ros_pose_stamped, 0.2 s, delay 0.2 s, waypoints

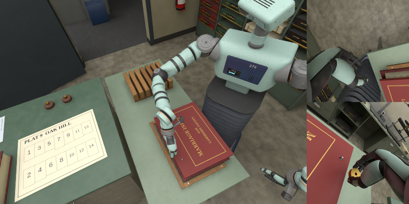R 600 -106 943, 0 0 -100, 72 69 0, 21, tips 13 21 104, 18 55 105, 3 56 105. L 486 262 1008, -20 -76 -61, 18 -64 74, 30, tips 12 -18 104, 17 -60 105, 3 -60 105. Base. Camera 860 62 1736, -45 -43 -78, -60 80 -9
right_pose: {position: {x: 0.6004, y: -0.1060, z: 0.9426}, orientation: {x: 0.394, y: 0.919, z: -0.001, w: 0.001}}
right_gripper: {position: 0.0214}
right_thumb: {thumb_x: 0.0129, thumb_y: 0.0214, thumb_z: 0.1044}
right_index: {index_x: 0.0179, index_y: 0.0545, index_z: 0.1052}
right_middle: {middle_x: 0.0030, middle_y: 0.0562, middle_z: 0.1055}
left_pose: {position: {x: 0.4861, y: 0.2619, z: 1.0084}, orientation: {x: 0.898, y: 0.040, z: -0.129, w: 0.419}}
left_gripper: {position: 0.0296}
left_thumb: {thumb_x: 0.0125, thumb_y: -0.0183, thumb_z: 0.1042}
left_index: {index_x: 0.0175, index_y: -0.0605, index_z: 0.1050}
left_middle: {middle_x: 0.0035, middle_y: -0.0604, middle_z: 0.1050}
base: {forward: 0.0000, left: 0.0000, turn_left: 0.000}

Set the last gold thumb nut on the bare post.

right_pose: {position: {x: 0.6009, y: -0.0736, z: 0.9432}, orientation: {x: 0.403, y: 0.915, z: 0.000, w: 0.000}}
right_gripper: {position: 0.0058}
right_thumb: {thumb_x: 0.0132, thumb_y: 0.0315, thumb_z: 0.1022}
right_index: {index_x: 0.0175, index_y: 0.0489, index_z: 0.1038}
right_middle: {middle_x: 0.0038, middle_y: 0.0509, middle_z: 0.1035}
left_pose: {position: {x: 0.4862, y: 0.2612, z: 1.0088}, orientation: {x: 0.899, y: 0.040, z: -0.130, w: 0.416}}
left_thumb: {thumb_x: 0.0125, thumb_y: -0.0179, thumb_z: 0.1041}
left_index: {index_x: 0.0174, index_y: -0.0601, index_z: 0.1051}
left_middle: {middle_x: 0.0035, middle_y: -0.0606, middle_z: 0.1051}
